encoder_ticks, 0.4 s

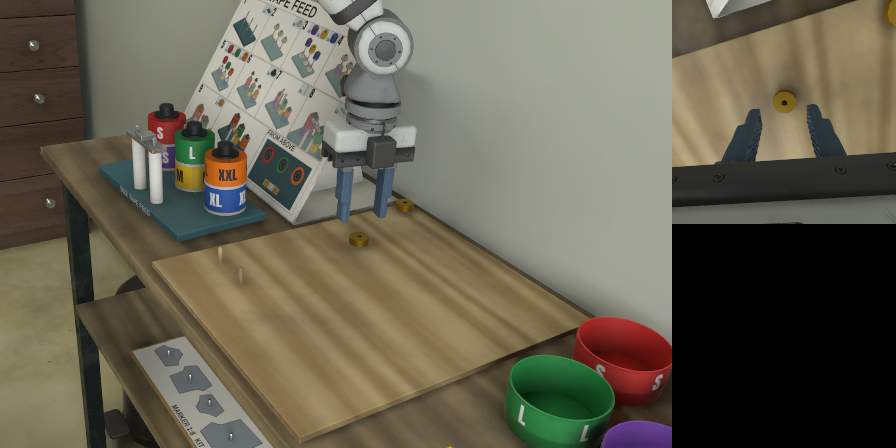R joints 25 50 91 0 39 -106, 595 -251 881, -1 1 -100, 99 -17 -1, 43. Torso joints 571. Camera 41 -984 1319, 51 73 -45, 84 -54 7
2335,2617,3085,2051,2495,847,43,571

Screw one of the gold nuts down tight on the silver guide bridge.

2334,2648,3078,2051,2471,848,43,571
